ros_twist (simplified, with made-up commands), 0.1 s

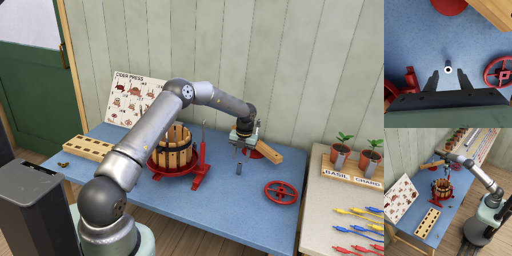R 664 -205 90, -1 0 -100, 0 -100 0, 46. Base. Camera -347 -399 832, 79 34 -51, 40 -92 2

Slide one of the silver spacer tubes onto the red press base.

twist: {linear: {x: 0.000, y: 0.001, z: -0.014}, angular: {x: 0.00, y: 0.00, z: 0.00}}
gripper: {position: 0.046}
cmd_vel: {linear: {x: 0.000, y: 0.000}, angular: {z: 0.00}}
